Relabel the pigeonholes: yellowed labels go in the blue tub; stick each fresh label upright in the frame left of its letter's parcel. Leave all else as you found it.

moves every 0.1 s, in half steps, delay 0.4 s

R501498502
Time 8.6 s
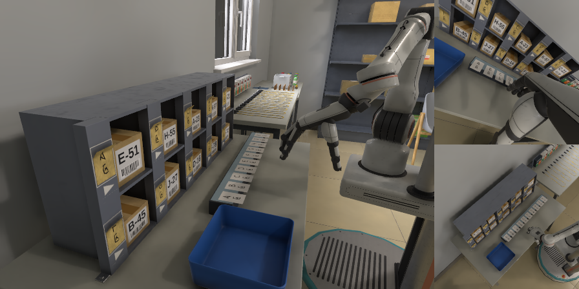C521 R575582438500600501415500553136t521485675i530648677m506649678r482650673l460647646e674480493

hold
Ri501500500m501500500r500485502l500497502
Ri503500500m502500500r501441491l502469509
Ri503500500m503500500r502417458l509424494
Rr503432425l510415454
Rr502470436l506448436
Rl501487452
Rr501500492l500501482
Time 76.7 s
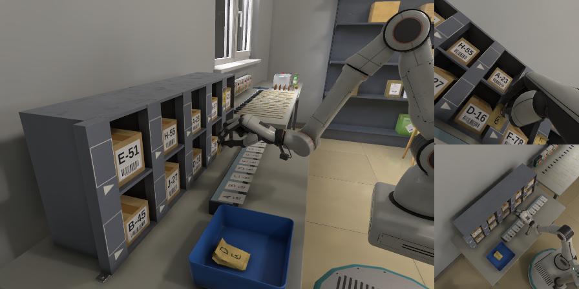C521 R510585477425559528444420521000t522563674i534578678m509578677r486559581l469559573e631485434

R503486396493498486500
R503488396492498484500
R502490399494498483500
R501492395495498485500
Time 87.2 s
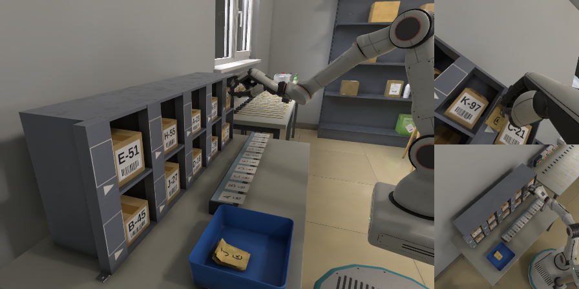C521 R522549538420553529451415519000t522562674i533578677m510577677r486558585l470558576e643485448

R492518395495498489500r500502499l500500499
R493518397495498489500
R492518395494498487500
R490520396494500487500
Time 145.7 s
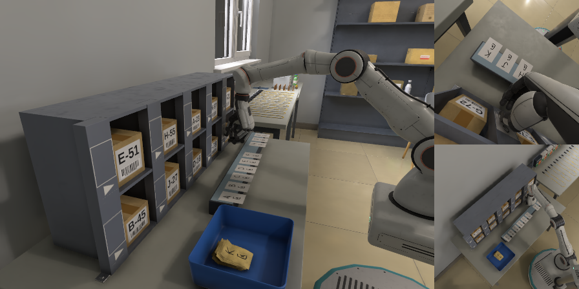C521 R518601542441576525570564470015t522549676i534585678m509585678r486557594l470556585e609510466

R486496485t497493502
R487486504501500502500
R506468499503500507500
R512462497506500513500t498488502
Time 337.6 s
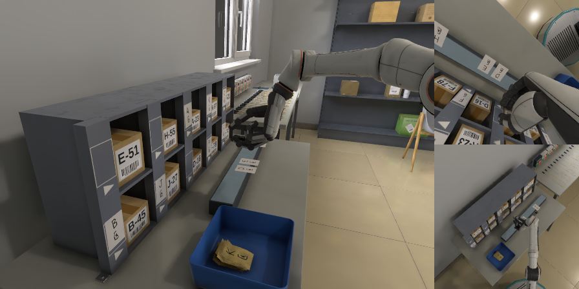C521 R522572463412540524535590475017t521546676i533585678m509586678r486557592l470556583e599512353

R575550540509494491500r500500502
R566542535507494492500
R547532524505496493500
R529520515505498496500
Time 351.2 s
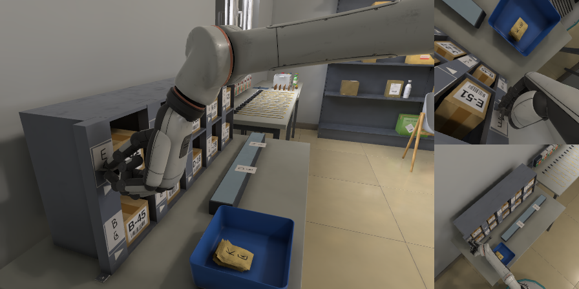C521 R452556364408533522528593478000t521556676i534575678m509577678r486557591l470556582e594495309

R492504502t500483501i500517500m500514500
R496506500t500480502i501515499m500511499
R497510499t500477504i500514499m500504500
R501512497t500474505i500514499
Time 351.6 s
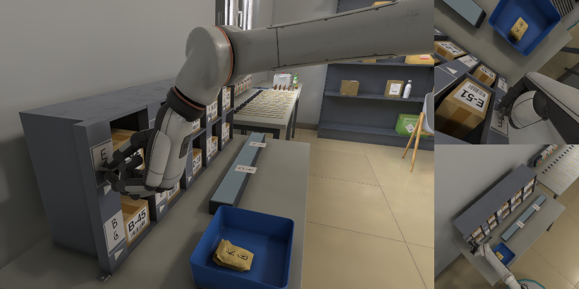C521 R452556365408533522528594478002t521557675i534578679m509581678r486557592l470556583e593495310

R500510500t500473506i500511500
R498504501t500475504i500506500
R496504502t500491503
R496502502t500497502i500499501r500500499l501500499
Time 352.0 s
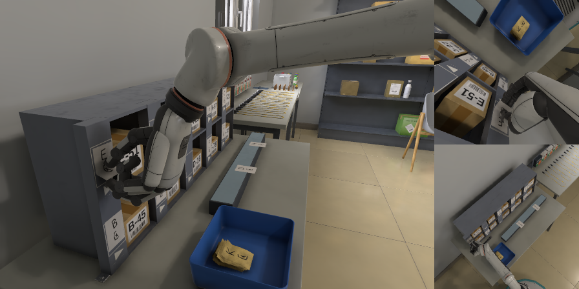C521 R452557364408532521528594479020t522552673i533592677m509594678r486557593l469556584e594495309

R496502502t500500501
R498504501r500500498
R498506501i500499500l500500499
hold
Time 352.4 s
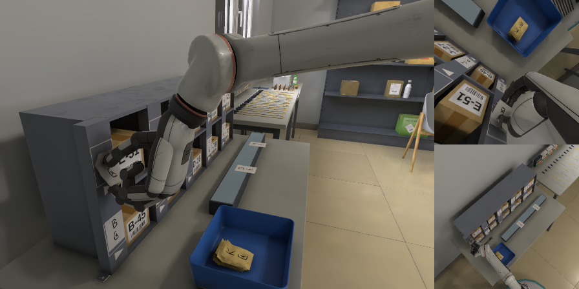C521 R453559364408532522528594479034t522542676i533600677m509593678r486557593l469556584e595495309

hold
hold
R498498501
R498494501
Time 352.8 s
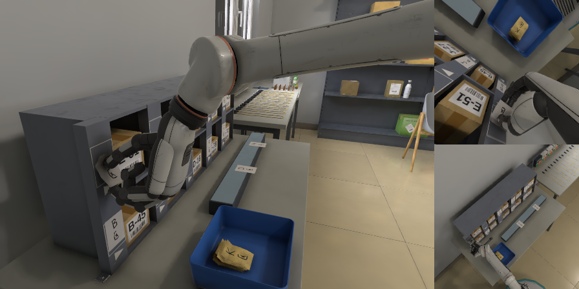C521 R453559364408532521528594479031t521543676i533598678m509593678r486557592l470556583e595495309

R497492499
R497490499
R500490500
R500490500
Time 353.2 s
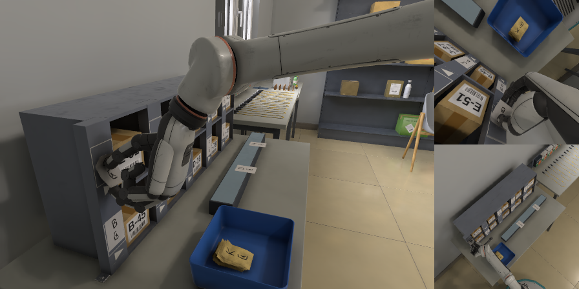C521 R453559364408533521528594479031t522544676i533598678m509593678r486557591l470556583e594495309

R500490500
R499490498
hold
hold
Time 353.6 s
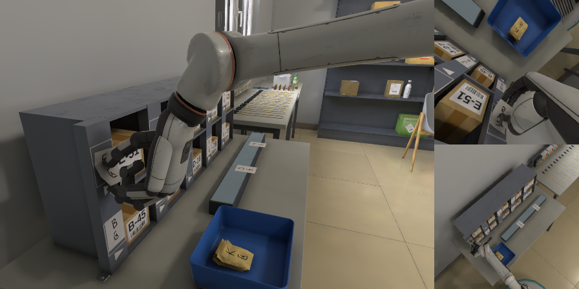C521 R453558363408533521528593478030t522545676i533598678m509593678r486557591l470556583e594495309

hold
R496498502
hold
R495498503
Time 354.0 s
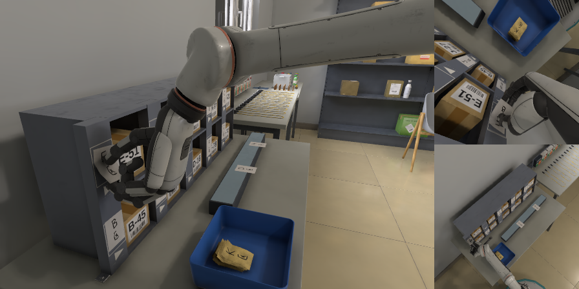C521 R452556363408533521529593478030t522545676i533598678m509593678r486557591l470556583e594495309

R493498503
hold
hold
R500500500
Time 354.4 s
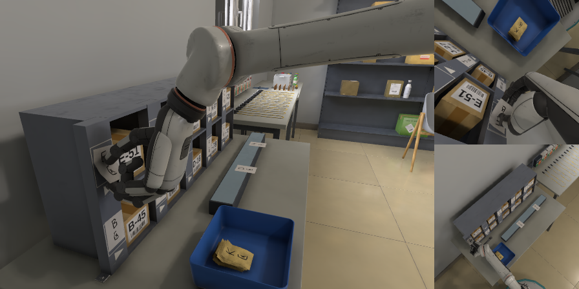C521 R452556363408533521528593478029t522546675i533598678m509593678r486557591l470556583e594495309

R504500498501500502500
R505502497503498512500
R508504498507498523500
R510504497509500529500
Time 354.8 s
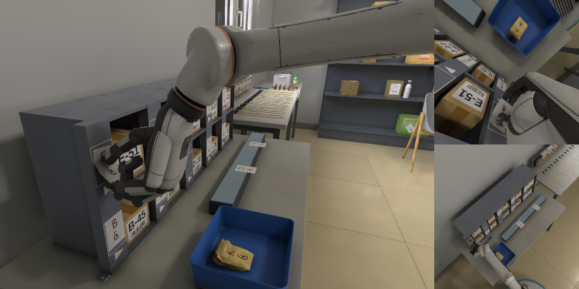C521 R452556363408533522528594478029t522546675i533598678m509593678r486557591l470556583e594495309

R510504497510502526500
R509502500505502515500
R507500501t500498500i500495500r500500503l500500502
hold
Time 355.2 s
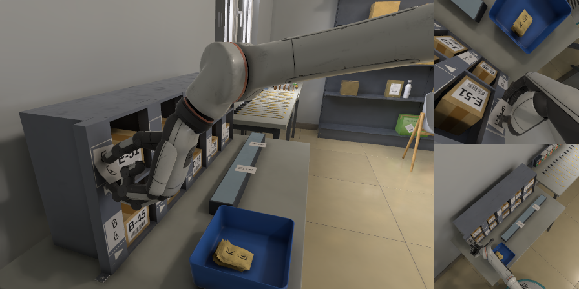C521 R453556363404518522514597483033t522542676i533598678m509593678r486557591l470556583e600494306

Rt500499500i500500499m500499500r499500502
Ri500498500m501500500
hold
R504500503
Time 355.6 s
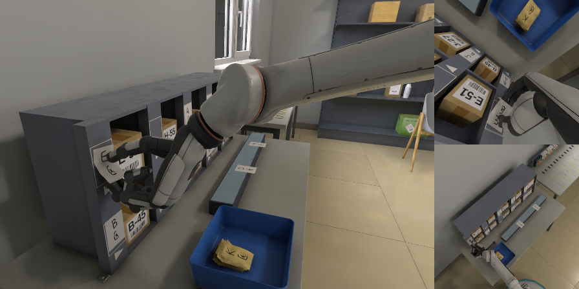C521 R453557363403511523507599485032t521540676i533594678m509593678r486557594l470556584e603493305

Rm499500500
hold
hold
R505502496505500511500
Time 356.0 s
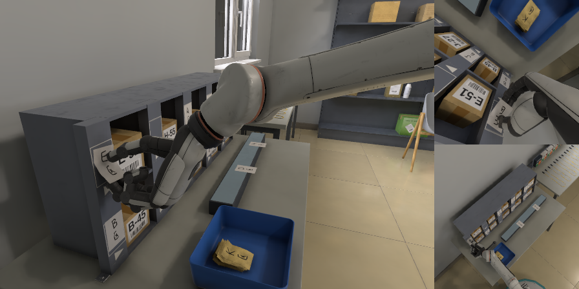C521 R454557363403511523507599485032t521540676i533593678m510593678r485557594l469556585e603493305

R508506494509502522500
R509506496506502522500
R508504498506502517500
R507504501505502515500
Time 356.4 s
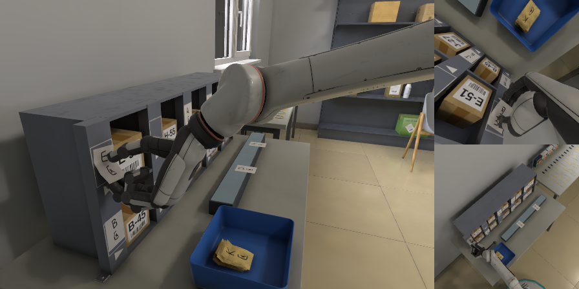C521 R454557363403507523504599486031t521540676i533592678m508593678r485557594l469556585e604493305

R506506499503502512500
R506504499503502510500
R505504497503502510500
R506504499503502510500
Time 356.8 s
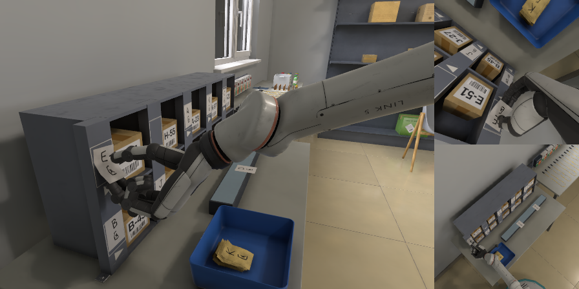C521 R455557362403492525489599490031t521540676i533592678m508593678r485557594l469556585e607492303

R504504500503500507500
R504500498503500507500
R504502498503500507500
R504502498503500505500
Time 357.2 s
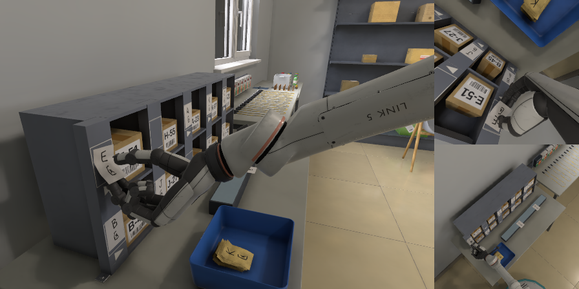C521 R455558362405484526482598492031t521540676i533592678m508593678r485557594l469556585e607492303

R503500501502502504500
hold
hold
Ri500499500m500499500
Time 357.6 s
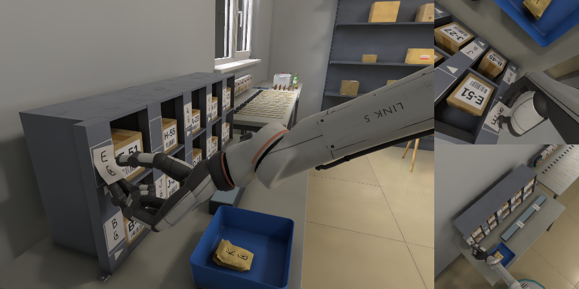C521 R456558362406479526477597494031t521540676i533592678m508593678r485557594l469556585e607492303

R499496498t500504500i500495500m500495500
R496494497
R496496497t500504500i500495500m500495500
R499498498t500503500i500497500m500496500
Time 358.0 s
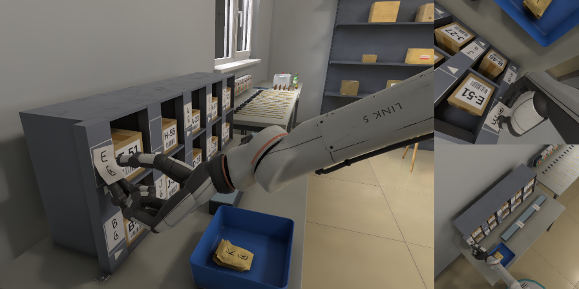C521 R456558362406478527476597495031t521540676i533592678m508593678r485557594l469556585e607492303

R504498498t500503500
R507498497t500499500
R507498497t499500500i500499500r500500499l501500499
R506498499t500499500r501500500l501500500
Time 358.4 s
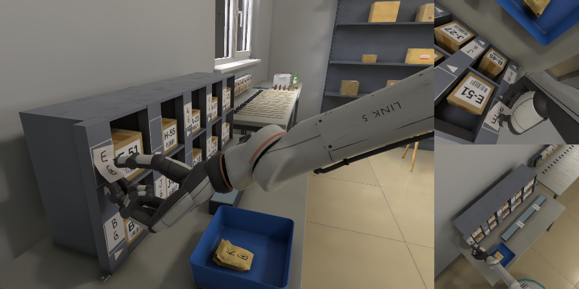C521 R455558362406478527476597495020t522545676i533586678m508587678r485557594l469556585e606492303

R504498500t500501500r500500499l501500499
Rr500500499l500500499
Rt500502500i500497500m500497500r500500501l500500501
Rt500504500i500495500m500495500r500500501
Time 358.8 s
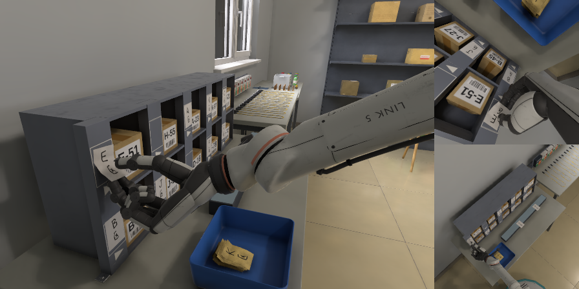C521 R456558361406478527476597495019t521545676i533585678m508585678r486557594l470556584e607492303

Rt500504500i500495500m500495500
Rt500504500i500494500m500495500
Rt500504500i500494500m501495500
Rt500504501i500494500m501495500
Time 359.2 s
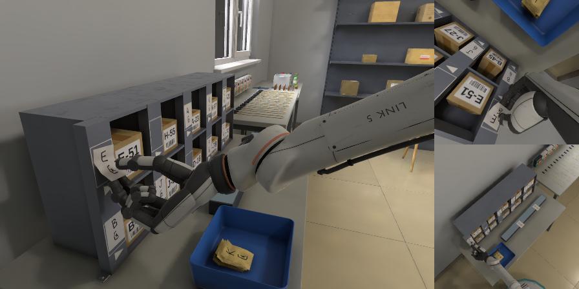C521 R456558361406478527476597495014t521547676i534582678m508582678r486557594l470556585e607492303

Rt500504500m500496499
Rt500505500
hold
Rt500501499i500498499r500500499l500500499
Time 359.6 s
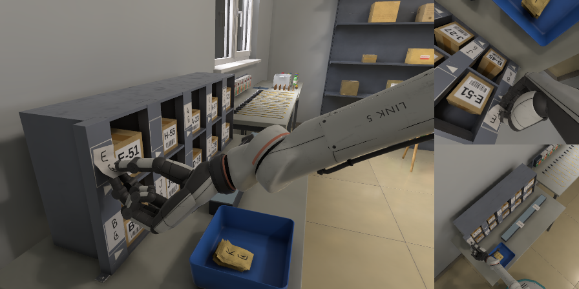C521 R456558361406478527476597495002t522552677i534575679m509576678r486557594l470556585e607492303

Rr500500498l500500498
hold
Rt500501500
Rr500501499l501500499
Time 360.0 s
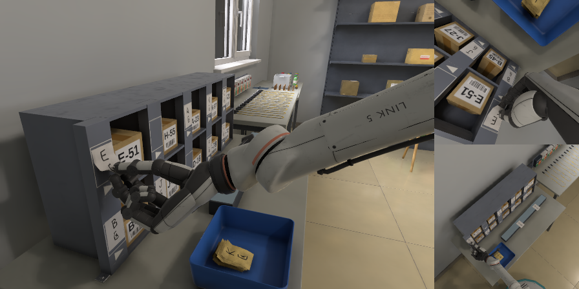C521 R456558361406478527476597495000t522555677i534573678m509574678r486557594l470556585e607492303

hold
Rm500499500
hold
R504500500
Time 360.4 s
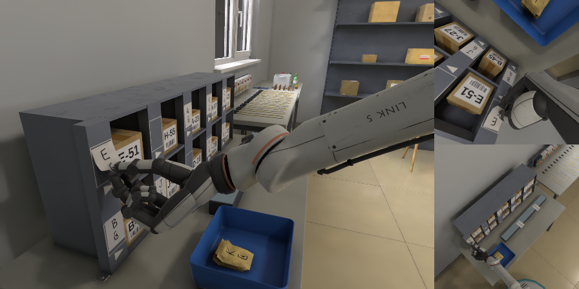C521 R456558361406478527476597495000t522555677i534572678m509574678r486557592l470556583e607492303

R513498496
R522496491
R528494489
R531496490502500499500
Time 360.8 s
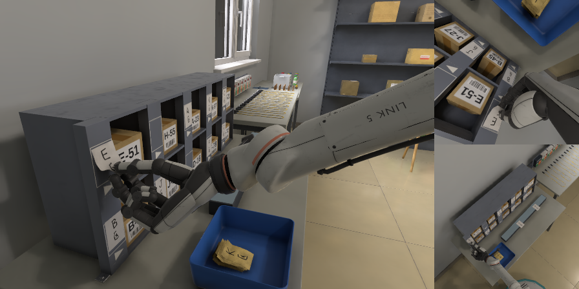C521 R456558361406478527476597495000t522555677i534572678m509574678r486558592l470556583e607492303

R535486490506500499500
R537476489510500497500
R527466491509500496500
R518458496507500497500
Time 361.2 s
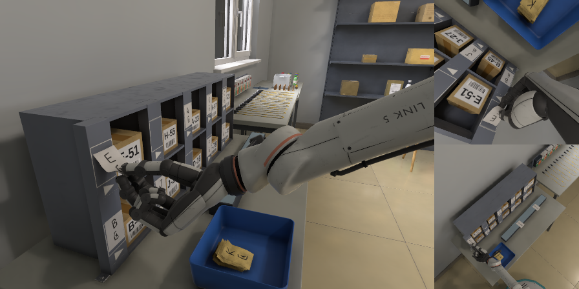C521 R462557359406478526476597496000t522555677i534573678m509574678r486558592l470556583e613492300

R513456500507500497500
R512456501508500498500
R509462500506500499500
R509468500504500500500
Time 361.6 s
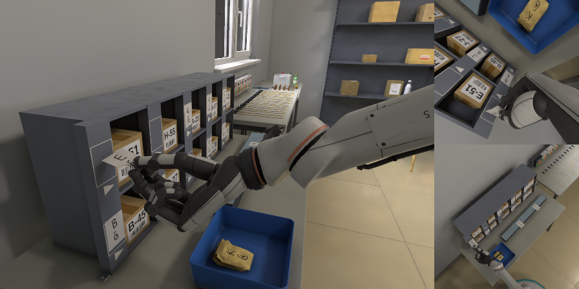C521 R468551357405479525479598502000t522555677i534573678m509574678r486558592l470556583e621492296

R505478502
R505484502502500499500
R503490501
hold
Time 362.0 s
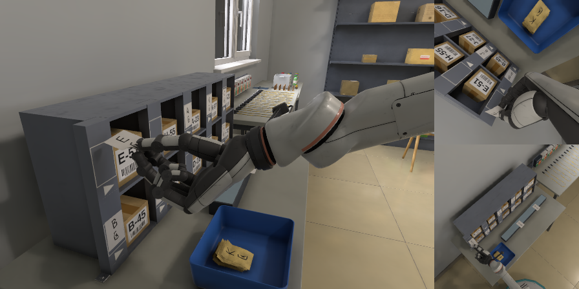C521 R470543357405479523480598507000t522555677i534573678m509574678r486558592l470556583e626492294

hold
hold
hold
hold
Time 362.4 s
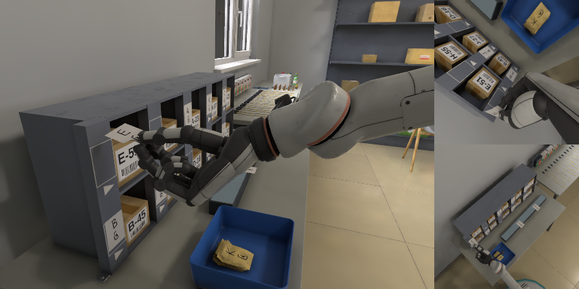C521 R470541357405479523481598507000t522555677i534573678m509574678r486558592l470556583e627492294

hold
hold
R500500500
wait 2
R503498501
R503500501
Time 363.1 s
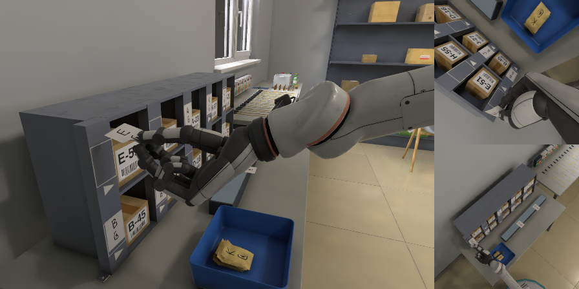C521 R470541357405479523480598507000t522555677i534573678m509574678r486558592l470556583e627492294

R499506503495498504500
R493508503491496509500
R489508505488494512500
R490506507488492512500
R492508506488492512500
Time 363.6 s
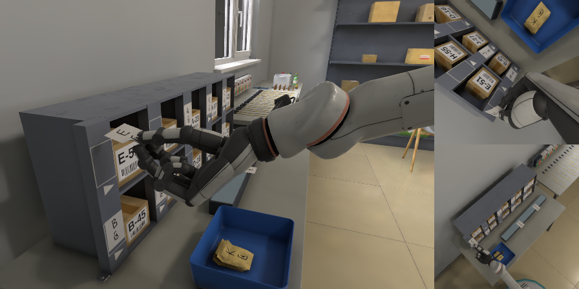C521 R470541357405479523480598507000t522555677i534573678m509574678r486558592l470556583e626492294

R492510506488494512500
R490524507493496508500
R487534506496498502500
R487534506495500489500
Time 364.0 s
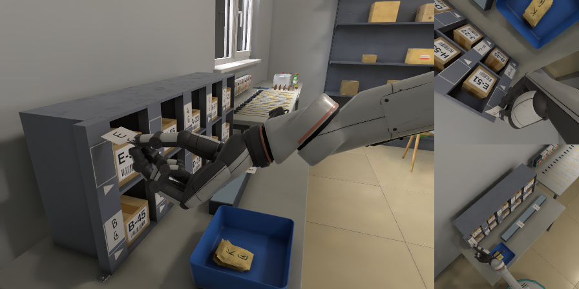C521 R468543358406473521472596497000t522555677i534573678m509574678r486558592l470556583e622492296

R488528503493500481500
R491516504492500479500
R491508504492500479500
R489502505493500481500
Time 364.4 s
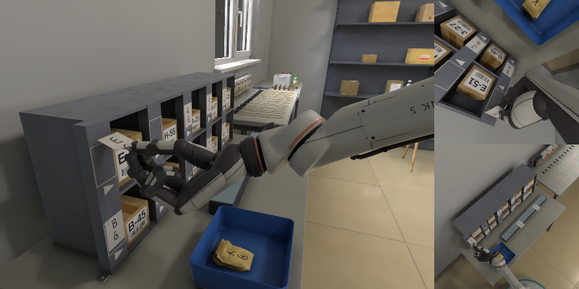C521 R465549359406471520469595490000t522555677i534573678m509574678r486558592l470556583e616492299

R489504505491500482500
R489504505490500480500
R489500505492500479500
R487500506493500481500
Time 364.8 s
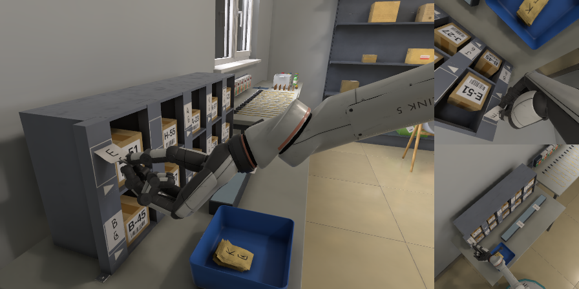C521 R462553360403487521484598486000t522555677i534573678m509574678r486558592l470556583e613492300

R487500506491500482500
R485500505490500480500
R481496507491500476500
R479494508489500472500
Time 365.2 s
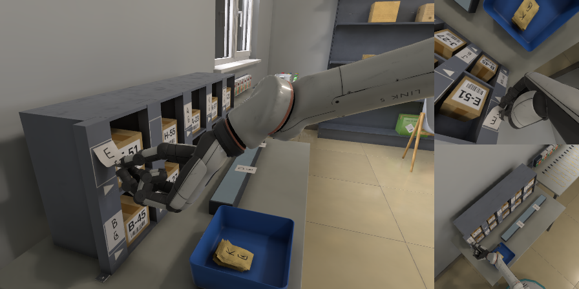C521 R459555361402503522499598480000t522555677i534573678m509574678r486558592l470556583e609492303

R484496508492500479500
R487498506497500488500
R495498503497500495500
hold
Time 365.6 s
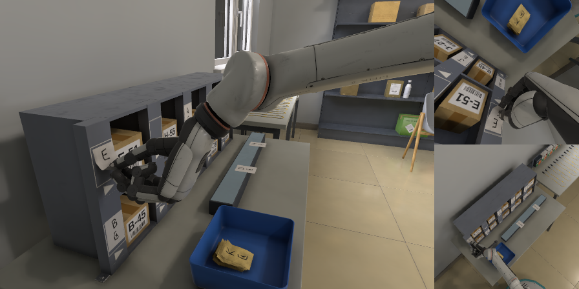C521 R456556362405522521516595473000t522555677i534573678m509574678r486558592l470556583e600494307

R503496501
hold
hold
hold
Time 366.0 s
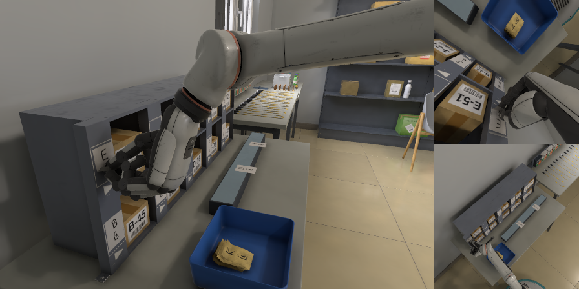C521 R453556363407532520525592470000t521555677i534573678m509574678r486558592l470556583e595495309

hold
R503496501
hold
hold
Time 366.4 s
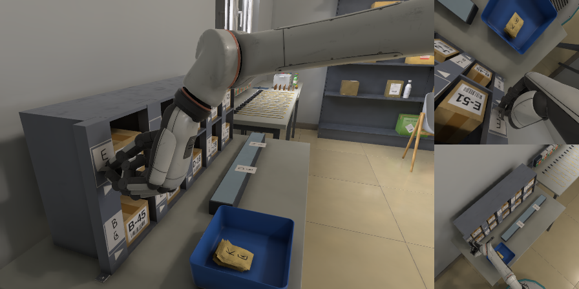C521 R453556363407531520524592470000t521555677i534573678m509574678r486558592l470556583e596495309

hold
R500496500502500499500
R498494501504500498500
R496494500
